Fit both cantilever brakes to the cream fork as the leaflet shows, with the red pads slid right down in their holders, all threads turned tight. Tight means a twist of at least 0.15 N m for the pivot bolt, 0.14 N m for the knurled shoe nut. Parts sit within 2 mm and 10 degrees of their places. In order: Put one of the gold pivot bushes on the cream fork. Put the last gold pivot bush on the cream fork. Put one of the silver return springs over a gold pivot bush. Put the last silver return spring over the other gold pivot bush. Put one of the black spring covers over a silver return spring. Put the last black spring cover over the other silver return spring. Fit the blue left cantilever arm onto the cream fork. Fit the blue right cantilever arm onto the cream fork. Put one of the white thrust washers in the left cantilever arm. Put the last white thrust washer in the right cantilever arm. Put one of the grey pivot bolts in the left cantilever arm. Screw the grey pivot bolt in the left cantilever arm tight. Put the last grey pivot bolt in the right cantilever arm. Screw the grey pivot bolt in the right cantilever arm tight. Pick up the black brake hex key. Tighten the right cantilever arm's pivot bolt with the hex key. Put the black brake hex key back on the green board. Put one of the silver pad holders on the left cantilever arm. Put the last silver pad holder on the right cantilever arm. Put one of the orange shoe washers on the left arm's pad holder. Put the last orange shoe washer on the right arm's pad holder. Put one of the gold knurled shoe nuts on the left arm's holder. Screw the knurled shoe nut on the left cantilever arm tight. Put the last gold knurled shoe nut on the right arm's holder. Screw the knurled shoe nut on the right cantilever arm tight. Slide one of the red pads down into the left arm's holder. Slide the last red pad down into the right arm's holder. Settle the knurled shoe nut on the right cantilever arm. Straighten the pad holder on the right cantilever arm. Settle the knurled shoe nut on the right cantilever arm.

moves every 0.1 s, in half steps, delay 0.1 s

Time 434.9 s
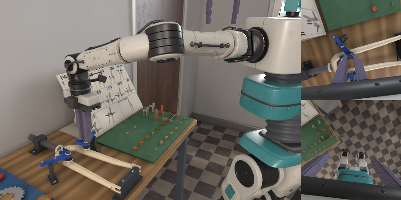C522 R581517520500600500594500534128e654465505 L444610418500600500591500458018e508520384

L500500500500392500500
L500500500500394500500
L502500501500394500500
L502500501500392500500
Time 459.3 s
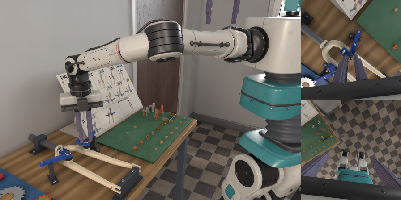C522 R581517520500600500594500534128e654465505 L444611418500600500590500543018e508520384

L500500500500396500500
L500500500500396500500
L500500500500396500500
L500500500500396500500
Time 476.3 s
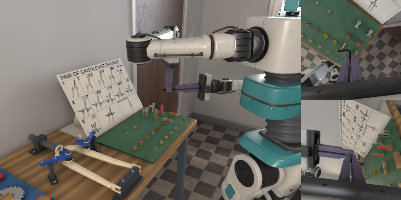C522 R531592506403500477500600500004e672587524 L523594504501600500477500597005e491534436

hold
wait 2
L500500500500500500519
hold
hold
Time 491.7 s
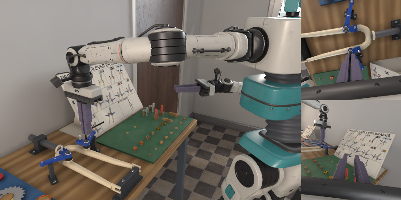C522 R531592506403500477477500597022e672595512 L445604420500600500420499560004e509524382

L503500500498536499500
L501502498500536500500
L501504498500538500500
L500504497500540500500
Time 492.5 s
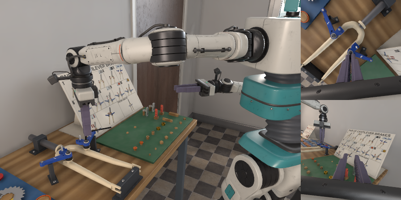C522 R531592506403500477477500597022e672595512 L446605419500600500461500592004e509524382

L501506496500516500500
L501506496500514500500
L501506496498514499500
L502506497497514500500
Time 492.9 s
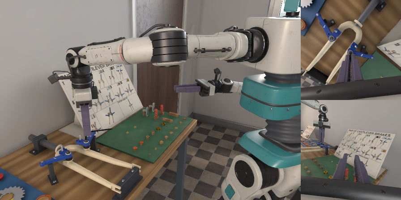C522 R531592506403500477477500597022e672595512 L446605419500600501472499596004e510524381

L502506497499514502500
L498500499501498498500
hold
hold
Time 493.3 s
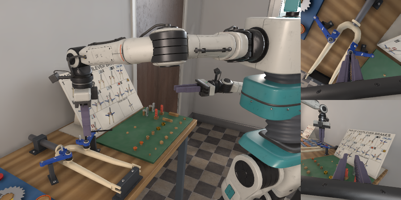C522 R531592506403500477477500597022e672595513 L446605419500600501477499597004e510524381

hold
hold
L500502500500502500500
L500504497499514502500
L500506497499526502500
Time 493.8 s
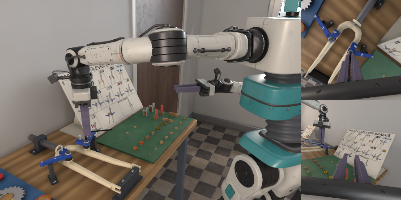C522 R531592506403500477477500597022e672595513 L446605419501600501476499597004e510524381

L500506497499532502500
L500506497499534502500
L501508496499534502500
L501508496499532502500
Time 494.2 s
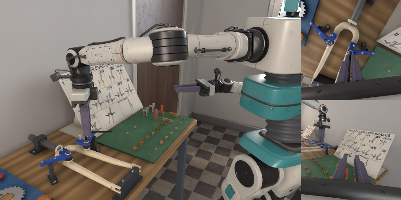C522 R531592506403500477477500597022e672595512 L446605419500600500498500600005e510523381

L500508497500522500500
hold
hold
L500506497498502499500
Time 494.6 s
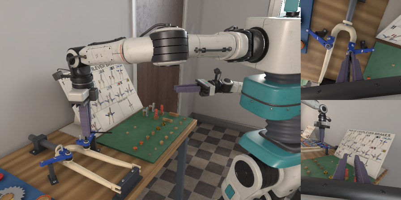C522 R531592506403500477477500597022e672595512 L446605419499600501509500600006e510524381

L500506497498492499500
L501506498500482500500
L501506498500478500500
L500506500500478500500
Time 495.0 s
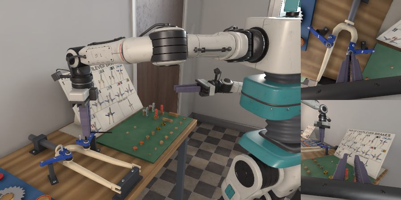C522 R531592506403500477477500597022e672595513 L446605419500600500501500600005e510523381

L500502500
L501496498
L501492498
L501488498
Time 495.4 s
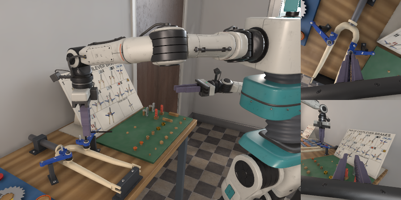C522 R531592506403500477477500597022e672595513 L446605419499600500491500600004e510523381

hold
hold
hold
hold
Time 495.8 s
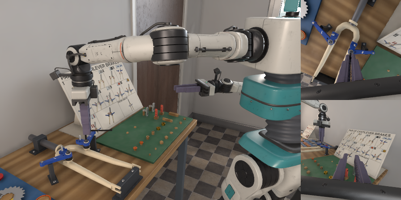C522 R531592506403500477477500597022e672595513 L446603418500600500491500600004e510523381

L504484505500498500500
L509468514
L531462535
L554464562500498500500
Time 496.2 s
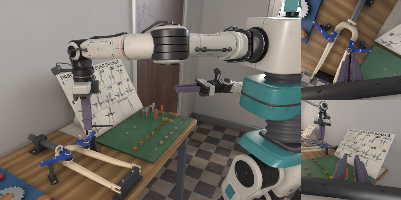C522 R531592506403500477477500597022e672595513 L448598421499600500490500600004e511522380

L568466580500496500500e501500498
L577470591500496497500e491508508
L579476595500496497500
L582478595501496498500
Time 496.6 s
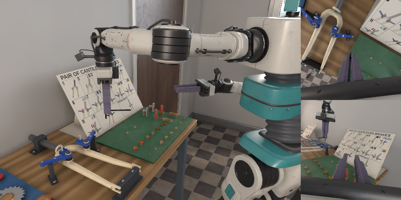C522 R531592506403500477477500597022e672595512 L463591439499600499487501599004e511522380

L582480595501496498500
L582482595501494498500
L580484597501494498500
L580486597501496498500
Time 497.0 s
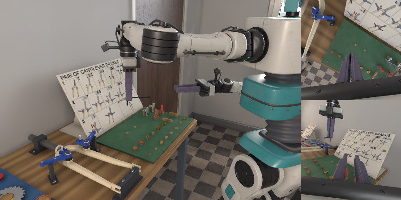C522 R531592506403500477477500597022e672595513 L481587460499600499484500599004e505523387

L582488595501496498500
L582490595501494498500
L580492597
L579494595501496498500
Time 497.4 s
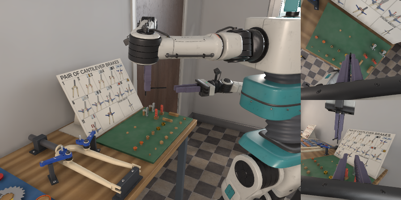C522 R531592506403500477477500597022e672595513 L500584482499600499480500598004e496527405

L575500590501496498500e478518611
L567508577501496498500e492516598
L545514553e496512562
L524522528
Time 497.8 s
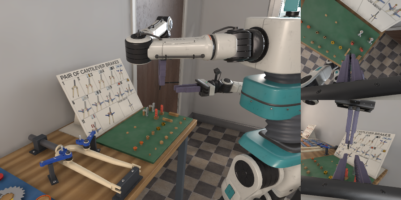C522 R531592506403500477477500597022e672595512 L515585500500600499478501597004e491532429

L509524512
L503528502
L500528500
L500526500
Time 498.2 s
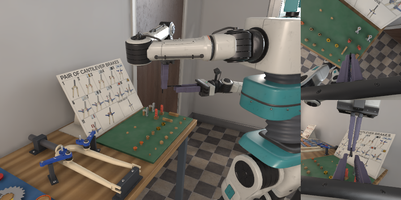C522 R531592506403500477477500597022e672595513 L517591502500600500478500597004e491534433

L500520500
L500514500
L500508500
hold
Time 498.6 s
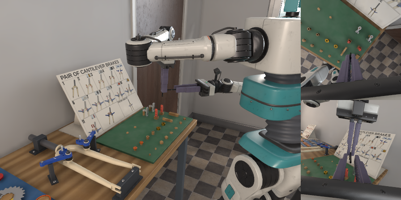C522 R531592506403500477477500597022e672595513 L517595502500600500478500597004e491535433

hold
hold
R500500500500500500478
hold
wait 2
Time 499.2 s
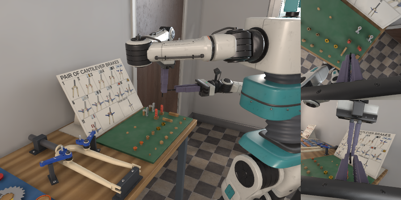C522 R531592506403500477477500597004e672595513 L517595502500600500478500597004e491535432

hold
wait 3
L500500500500498500520
hold
hold
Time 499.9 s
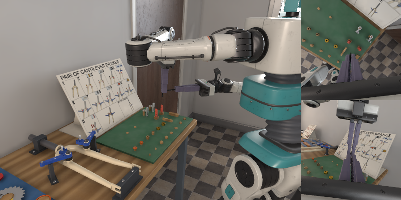C522 R531592506403500477477500597004e671595513 L517595502500600500477500597004e491535432

hold
hold
hold
L504498501
L510498503
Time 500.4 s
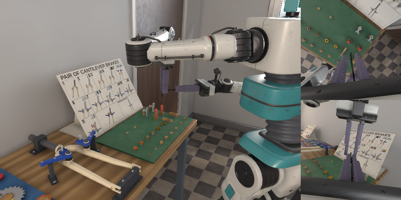C522 R531592506403500477477500597004e672595513 L517595502500600500477500597024e491535433

L515498503
L518498503
R500500500476500495500 L518496503
R500500500436500485500 L516496505
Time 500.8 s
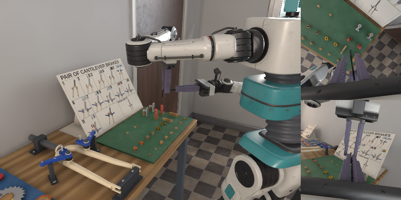C522 R531592506403500477477502597004e672595513 L521594503500600500477500597024e491536435

R500500500409500478500 L512498504
R500500500402500478500e502478531
R500500500402500478500
R500500500401498476500
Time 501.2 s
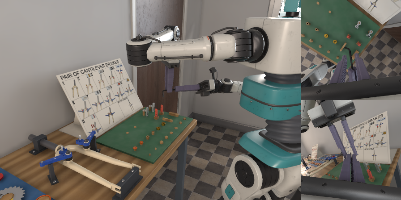C522 R531592506403500478483566573004e672591519 L523594504500600500477500597024e491536436

R501500498401498476500
R501500498402500478500
R500498500424500481500
R500498500464500491500
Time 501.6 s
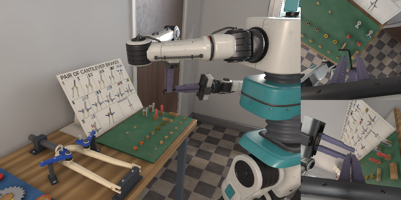C522 R531592506403500477498600509004e672588523 L523594504500600500477500597024e491536436

hold
R500500500
hold
L500500500500498500476
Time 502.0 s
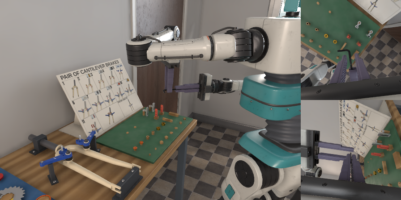C522 R531592506403500477500600500004e672587523 L523594504500600500477500597024e491536436

hold
hold
hold
hold
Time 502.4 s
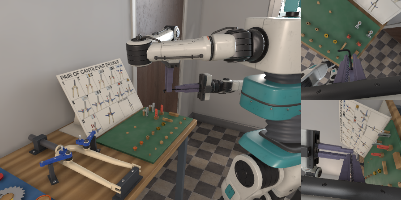C522 R531592506403500477500600501004e672587523 L523594503500600500476500597005e491536436

L499500502502500501500
hold
R500500497
hold
hold
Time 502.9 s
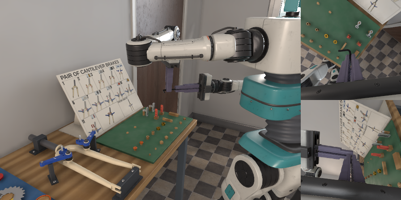C522 R531592506403500477500600501004e672588523 L523594503500600500477500597005e491536436

R500500497500500500518
hold
L502500501
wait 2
L500500500
R512500504
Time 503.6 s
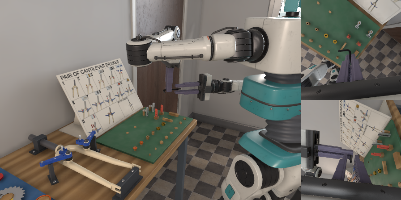C522 R531592505403500477500600501022e672588523 L523594503499600500476499597005e491536436

R536500509
R561500515
R576500519e575498506
R587494527e586492504 L503504500500510500500
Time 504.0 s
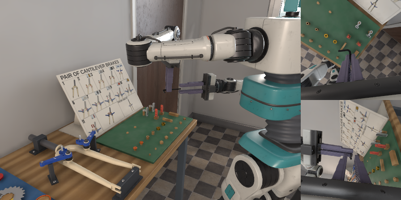C522 R541592508403500477500600501022e684587525 L523594503500600500476499597005e491536436

R596480541e594482504 L506510499500528500500
R600472549e598474502 L511518498500548500500
R601470552e595472496 L514526498500564500500
R596470551499498502500e588472488 L514534498500576500500
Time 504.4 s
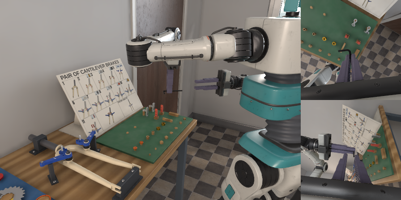C522 R560588516403501478501600501022e700583526 L524596503500600501497499600005e491536436

R590470549e577474483 L516538499500584500500
R570476539e557484480 L517544497500592500500
R543490519e533498479 L515550496500596500500
R520498507e513504485 L515552496500598500500
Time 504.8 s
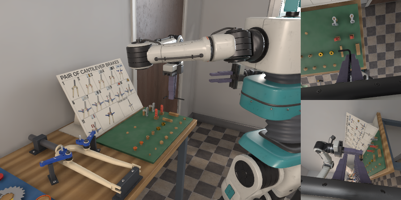C522 R579582526403500477500600500022e717577523 L528605503500600500557500582005e492539437

L514552498502600501500
L511550498502598501500
R500500500 L508544499500592500500
L504536501500584500500
